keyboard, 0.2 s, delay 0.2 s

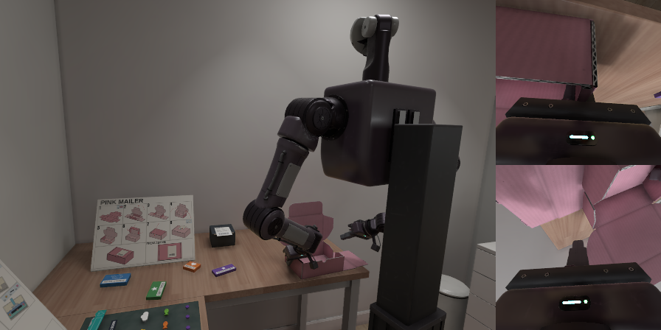R 449 492 1100, -53 58 62, -85 -37 -38, 0. L 197 579 1024, -20 82 53, -94 0 -35, 9. Base. Camera 602, 0 15 99, 100 -2 0

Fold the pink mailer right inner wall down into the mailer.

R> d40 f13 w11 k7 q2 j4 L> a1 i1 l2 x2
